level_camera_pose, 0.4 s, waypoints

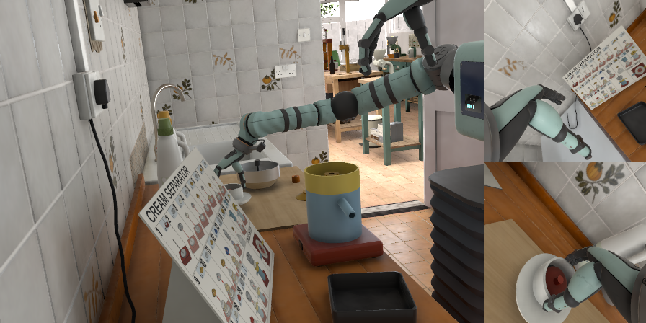R -78 419 1422, 1 100 0, -99 1 -14, 71, tips 13 -1 104, 21 82 105, 6 83 105. L 219 52 717, 0 100 0, 99 0 12, 81, tips 13 10 103, 18 -89 104, 3 -90 105. Base. Camera 502, -2 23 97, 100 10 0
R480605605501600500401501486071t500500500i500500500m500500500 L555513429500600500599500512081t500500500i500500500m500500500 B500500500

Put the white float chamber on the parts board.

R479611606500600501401500488056t501522500i499487501m500491500
